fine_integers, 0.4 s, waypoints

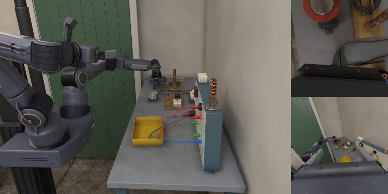R 329 -202 486, 32 94 -13, 94 -33 -12, 110. L 485 698 24, 8 37 -93, 98 -22 0, 2. Base. Camera 573 -1003 625, -11 93 -36, 99 9 -5
32918,-20226,48617,-15969,-10066,-12892,11000,48479,69785,2373,-22394,-17905,-4405,225,0,0,0

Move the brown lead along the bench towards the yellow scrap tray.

32900,-20255,48623,-15956,-10067,-12908,11000,48919,69138,18442,-22363,-17947,-4391,0,17,-3,-1
